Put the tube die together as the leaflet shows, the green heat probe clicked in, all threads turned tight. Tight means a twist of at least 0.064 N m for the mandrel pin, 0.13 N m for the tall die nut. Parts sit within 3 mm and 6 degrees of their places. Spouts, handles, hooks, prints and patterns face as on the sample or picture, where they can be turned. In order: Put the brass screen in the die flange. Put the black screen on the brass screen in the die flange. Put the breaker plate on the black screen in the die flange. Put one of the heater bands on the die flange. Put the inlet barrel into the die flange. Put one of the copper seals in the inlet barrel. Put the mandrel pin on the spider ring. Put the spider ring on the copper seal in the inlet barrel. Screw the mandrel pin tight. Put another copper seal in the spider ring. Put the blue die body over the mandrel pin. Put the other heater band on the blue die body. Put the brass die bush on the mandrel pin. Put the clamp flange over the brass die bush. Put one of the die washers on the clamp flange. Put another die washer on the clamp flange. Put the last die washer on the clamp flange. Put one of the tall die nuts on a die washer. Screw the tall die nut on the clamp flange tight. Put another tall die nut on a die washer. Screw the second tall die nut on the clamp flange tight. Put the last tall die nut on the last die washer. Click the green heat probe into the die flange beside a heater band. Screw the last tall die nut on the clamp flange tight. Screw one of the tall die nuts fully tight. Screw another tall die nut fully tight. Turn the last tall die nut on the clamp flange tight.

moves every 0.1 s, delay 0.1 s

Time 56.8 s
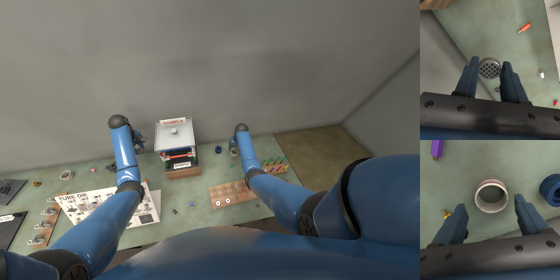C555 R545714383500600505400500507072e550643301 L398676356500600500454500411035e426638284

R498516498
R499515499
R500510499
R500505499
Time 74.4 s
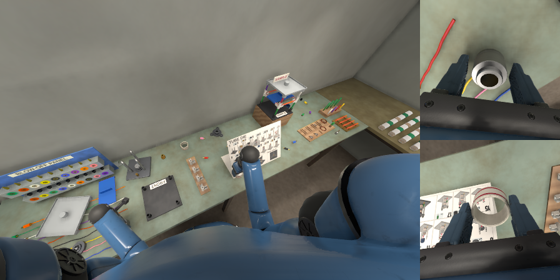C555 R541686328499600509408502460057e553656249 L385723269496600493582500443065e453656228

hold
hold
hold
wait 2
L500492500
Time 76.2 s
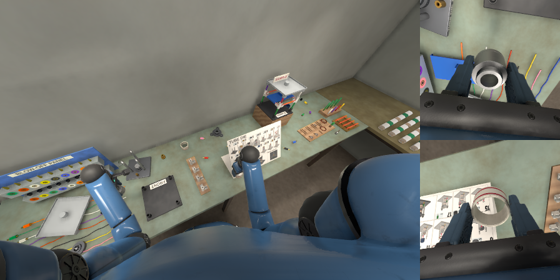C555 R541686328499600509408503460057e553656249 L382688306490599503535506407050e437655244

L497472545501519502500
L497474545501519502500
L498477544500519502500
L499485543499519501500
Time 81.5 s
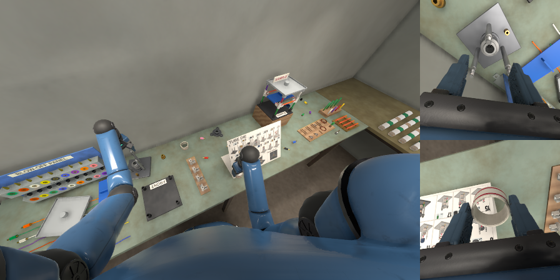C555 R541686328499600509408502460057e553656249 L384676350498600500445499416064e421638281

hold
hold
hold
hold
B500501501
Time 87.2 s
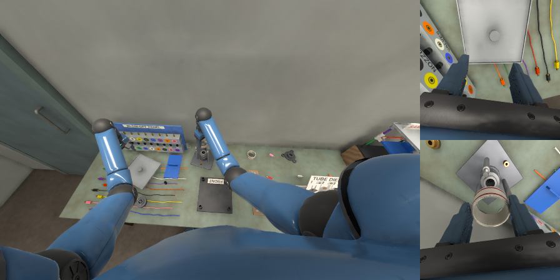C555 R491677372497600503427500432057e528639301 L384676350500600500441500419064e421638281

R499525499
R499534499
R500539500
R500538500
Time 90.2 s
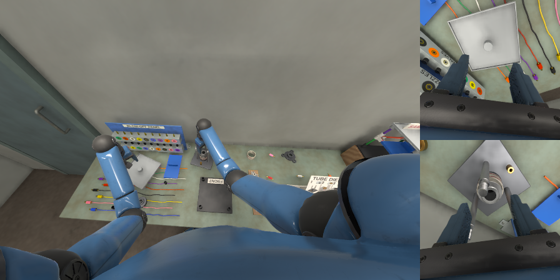C555 R490691371496600504427500432062e529641299 L394674333492599515422503438064e430650263

R496464477501502500500 L519493461504517506500
R495477461502502501500 L519492462504516506500
R494492451502502501500 L517493468503513505500
R494503448501502501500 L512495477501509504500
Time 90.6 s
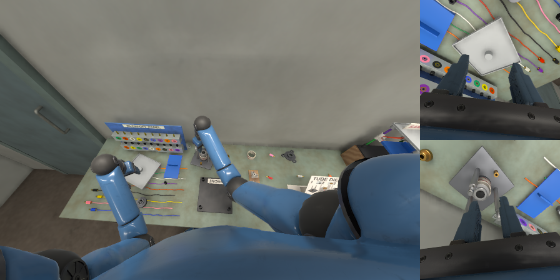C555 R489678358495600506425501434024e530645292 L402671316487596524409498459064e441655243

R494510449500502501500 L506497487500505502500
R495513453
R496512463 L500501501
R497508476
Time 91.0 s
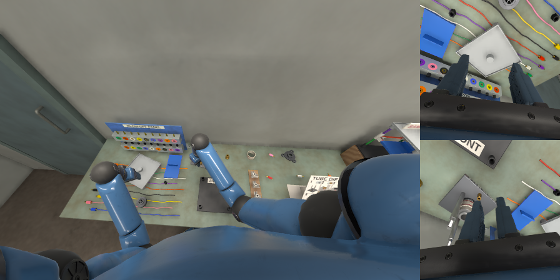C555 R487682337495600507424501436022e535652276 L405670311486596526406496465064e444656237

R499504486
R500502494
hold
hold
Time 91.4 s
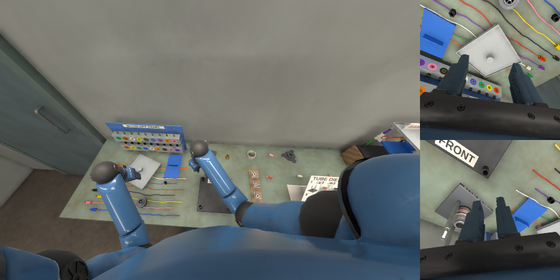C555 R486684332495600507424500436022e538653271 L405670311487596525407496465064e444656237

hold
hold
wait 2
R500499501
hold
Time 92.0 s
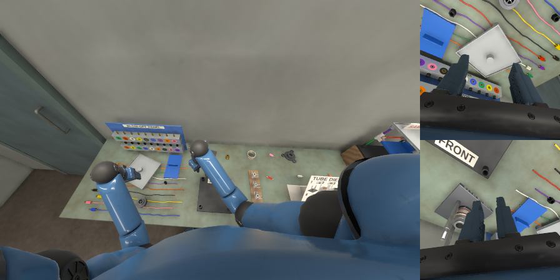C555 R486684332495600507424500436022e538653271 L405670311487596525407496465064e444656237

R500500500500501500500
hold
hold
B497498500
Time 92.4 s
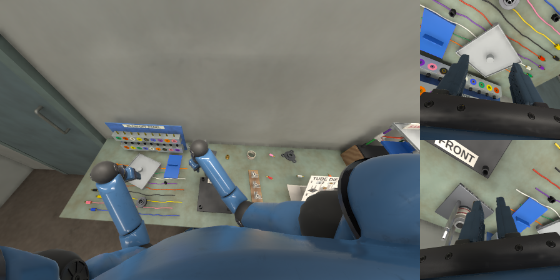C555 R486684332495600507423500436022e537653271 L405670311487596525407496465064e444656237

B492494500
B486489500
B480484500
B474480500
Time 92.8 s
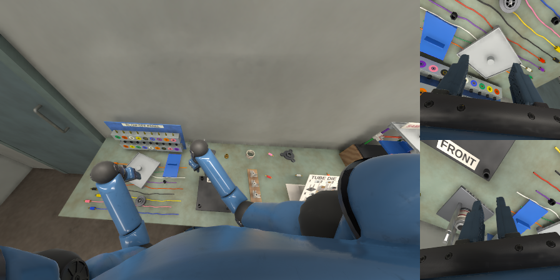C555 R487684332495600507423500436022e539653270 L405670311487596525407496465064e446656236

B469476500
B465473500
B462471500
B460469500
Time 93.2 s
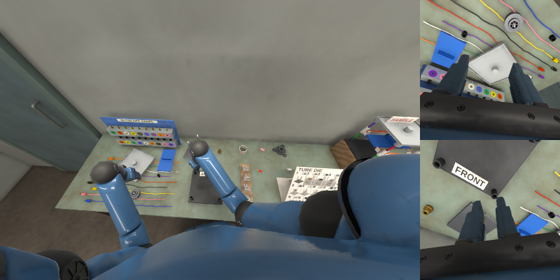C555 R486684332495600507423500436022e538653271 L405670311487596525407496465064e444656237

B458467501
B456465501
B455465500
B455465500
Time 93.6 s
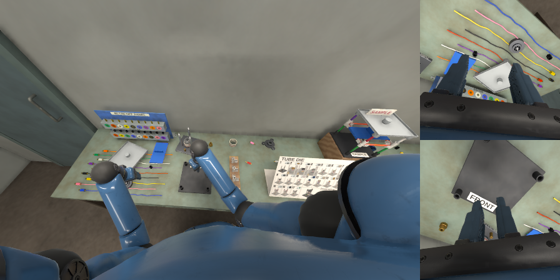C555 R486684332495600507423500436022e538653271 L405670311487596525407496465064e445656236

B456466500
R499500500 B457467500
B460470500
B464472500
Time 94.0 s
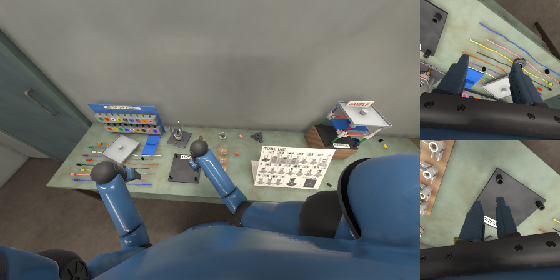C555 R486684333494600507423500436022e537653272 L404670311486596525407496465064e444656237

B468475500
B472478500
B476482500
B482486500
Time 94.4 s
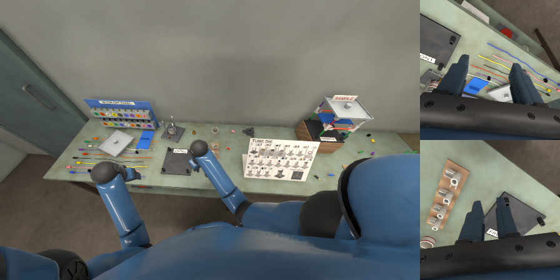C555 R486684333494600507423500436022e537653272 L404670311486596525407496465064e444656237

B488490500
B494495500
B498498500
B500497498
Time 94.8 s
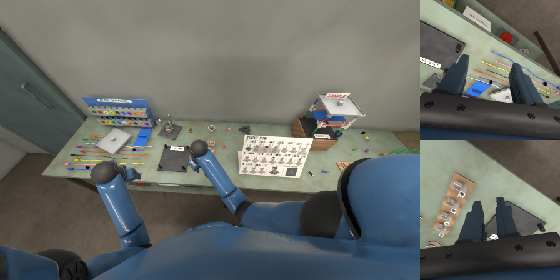C555 R486683333494600507423500436022e537653272 L404670312486596526407496465064e443656238

B501492496
L501499500 B501486494
B501481492
B501477489
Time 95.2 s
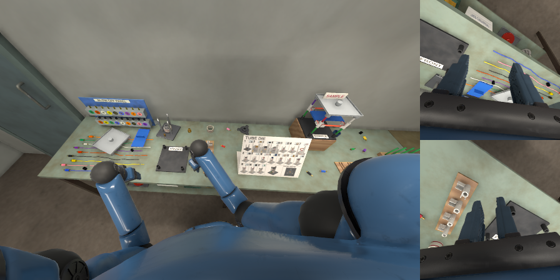C555 R487684332495600507423501436022e539653271 L405670311487596525407497465064e446656237

B502473487
B502469486
B502466484
B503462482
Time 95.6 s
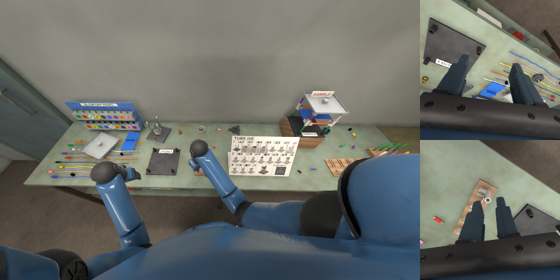C555 R486684332495600507423500436022e537653271 L405670311487596525407496465064e444656237

B503459481
B503455479
B503451477
B503448476
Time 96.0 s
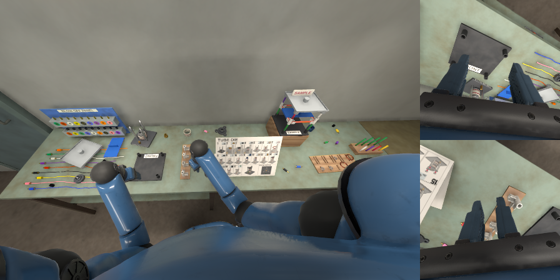C555 R486684332495600507423500436022e538653271 L405670311487596525407496465064e445656237

B503445475
B503443473
B503441472
B503438471
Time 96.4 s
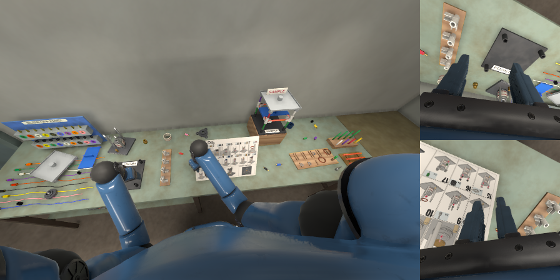C555 R486684332495600507423500436022e538653271 L405670311487596525407496465064e445656237

B503436470
B504435469
B504434469
B504433469
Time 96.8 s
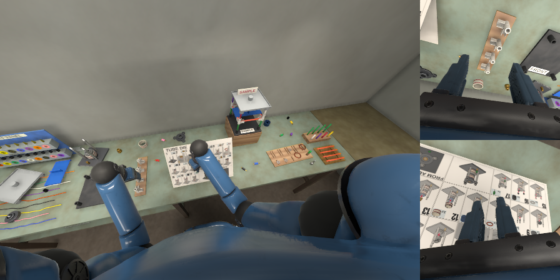C555 R486684332495600507423500436022e538653271 L405670311487596525407496465064e444656237

B503432468
B503432468
B503431468
B504432468
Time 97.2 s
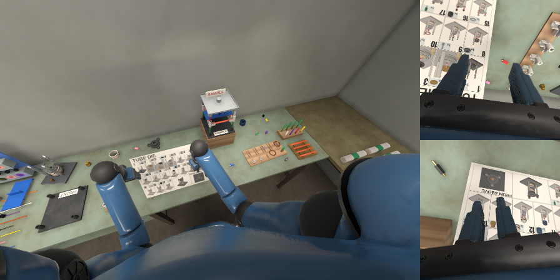C555 R486684332495600507423500436022e538653271 L405670311487596525407496465064e445656236

B504432468
B504433469
B503434469
B503436470
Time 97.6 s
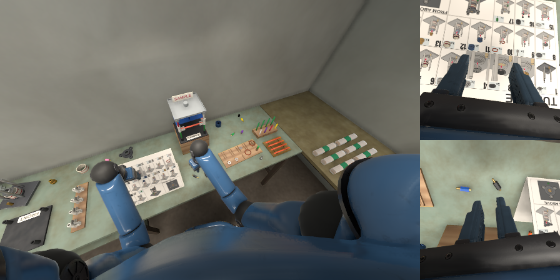C555 R486684332495600507423500436022e537653271 L405670311486596525407496465064e444656236

B503438471
B504439472
B504441472
B503444473
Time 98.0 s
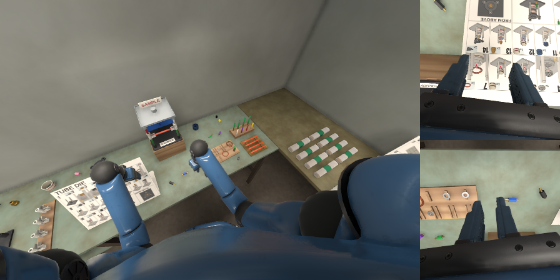C555 R486684332494600507423500436022e537653271 L405670311486596525407496465064e444656237

B503447475
B503450477
B503453478
B503456479
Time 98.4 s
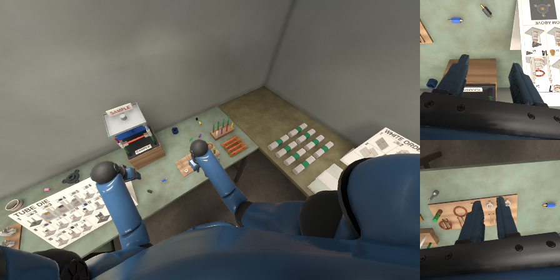C555 R486684332494600507423500436022e537653271 L404670311486596525407496465064e444656236

B503460481
B502463483
B502467485
B502472487
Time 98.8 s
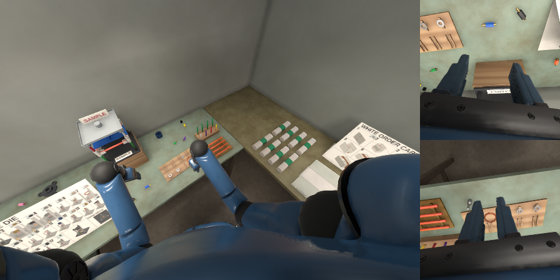C555 R486684332494600507423500436022e537653271 L404670311486596525407496465064e444656236

B502476489
B501480490
B501484492
B501489495
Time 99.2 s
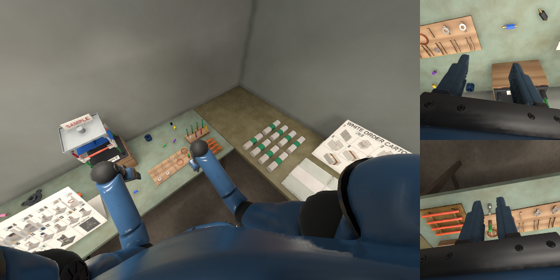C555 R486684332494600507423500436022e537653271 L404670311486596525407496465064e444656237

B501494497
hold
hold
hold
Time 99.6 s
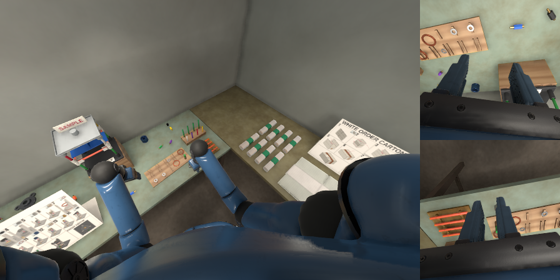C555 R486684332494600507423500436022e537653271 L404670311486596525407496465064e444656237

hold
hold
hold
hold
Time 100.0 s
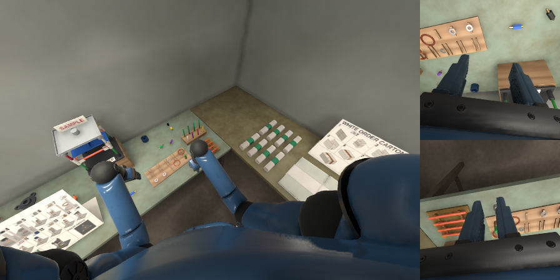C555 R486684332495600507423500436022e538653271 L405670311487596525407496465064e445656237

hold
hold
L502503503499501500500
L507508508499502500500
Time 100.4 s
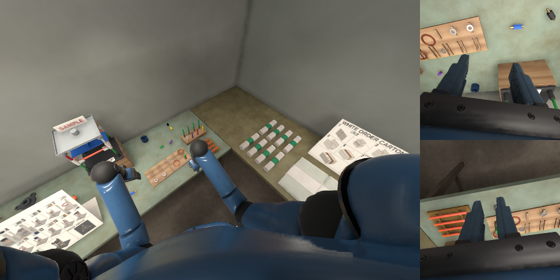C555 R486684332495600507423500436022e537653271 L405670311487596525407496465064e444656237

L513515516498504500500
L517522523496506500500
L521526528495508499500
L523528530495508499500
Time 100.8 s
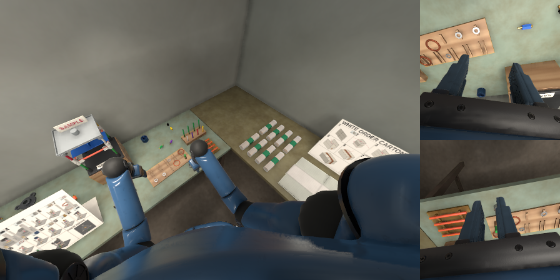C555 R486684332495600507423500436022e537653271 L409676318488597522405495470064e444656239

L523529530496508499500
L524530530496508498500
L524530530496508498500
L524529531496508499500
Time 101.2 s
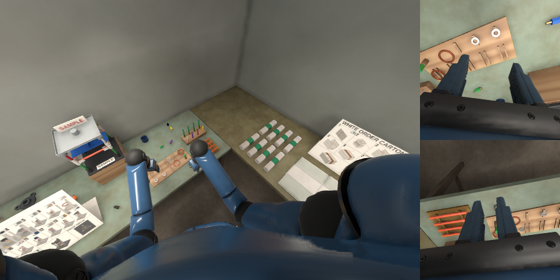C555 R486684332495600507423500436022e537653271 L420689331492598516402495483064e443655248

L524529531496508499500
L524529531496508498500
L523530530496508498500
L523529529496508498500
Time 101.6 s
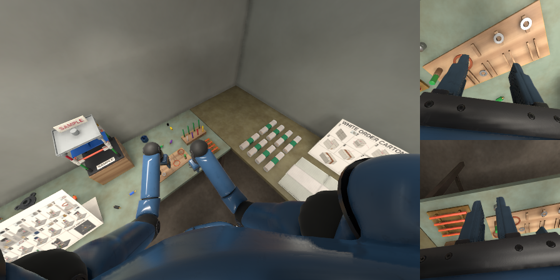C555 R486684332495600507423500436022e537653271 L430703345496599510400496495064e443652261

L522527527497507498500
L519525524497506498500
L513518517498505498500
L507511510
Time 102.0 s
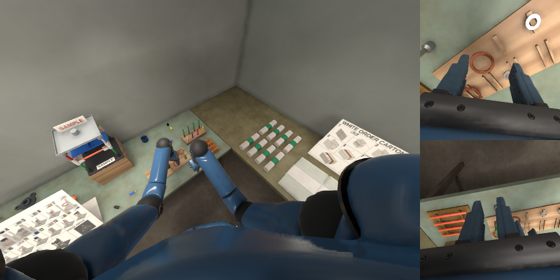C555 R486684332495600507423500436022e537653271 L440715357499600504400499506064e444645276

L503505504500501499500
hold
hold
hold
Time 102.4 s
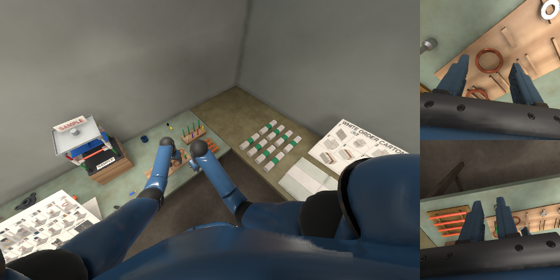C555 R486684332495600507423500436022e537653271 L442718360501600503400500509064e445643280

L500504500
L501508500
L501512500
L501514500
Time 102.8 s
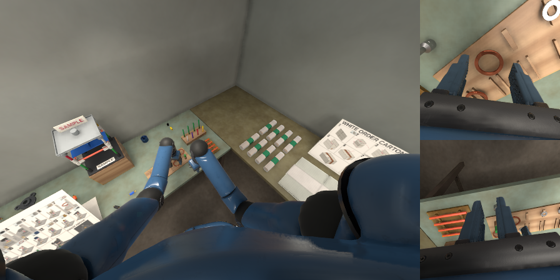C555 R486684332495600507423500436022e537653271 L442720360501600503400500509064e444643280

L500512500
L500509500
hold
L500502499
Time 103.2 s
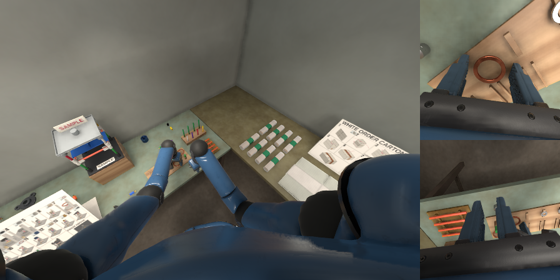C555 R486684332495600507423500436022e537653271 L442725360501600503400500509063e445641283

hold
L500502499500500500473
hold
hold
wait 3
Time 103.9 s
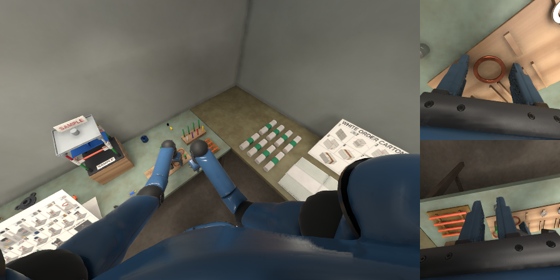C555 R486684332495600507423500436022e537653271 L442725360500600503400500509064e444641283

hold
hold
hold
hold
L499496499
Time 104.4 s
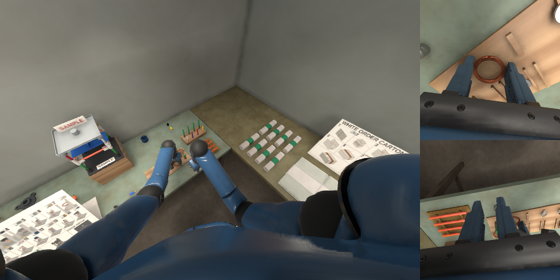C555 R486684332495600507423500436022e537653271 L442725360500600503400500509049e444641283

L499488498500499500500
L499475494501495500500
R500500500 L498466487502489500500
R497504503 L497461477504481499500
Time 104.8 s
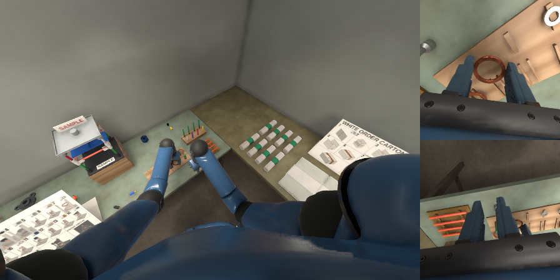C555 R486684332495600507423500436022e538653271 L442718358500600504400500503049e445644278

R492509508499500499500 L495460471505475499500
R485517517 L495461468506473498500
R479525525498500499500 L495461468506472497500
R476531529497500498500 L494461468505472497500
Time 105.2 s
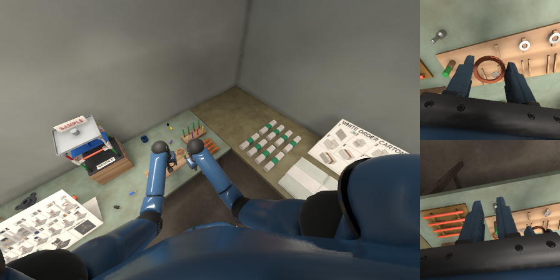C555 R481690338496600505423500436022e534652275 L440701346499599513406504467049e445652261

R475532531498500498500 L494461469505472496500
R475531530498500498500 L494461469506473496500
R477528527 L495461468506473495500
R483520520499500499500 L496463469506474495500
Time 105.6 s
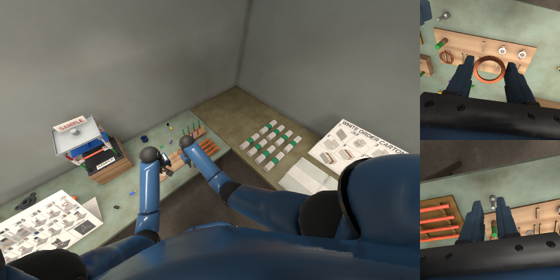C555 R470704351499600501423500436022e524645287 L437683332498598522427513433049e445655246

R490512512 L496467473505477495500
R495505506 L497476480504484496500
L498485488502490498500
L499493495501495499500
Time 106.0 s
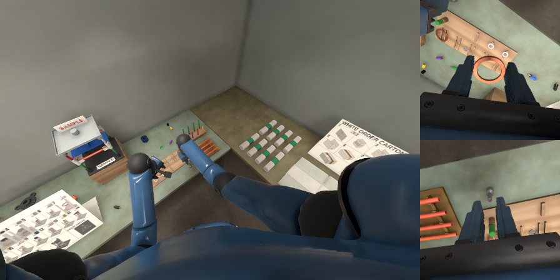C555 R466709356500600500423500436022e517638295 L436671322497596528451523416049e446656238

L500498499
hold
hold
R500507501
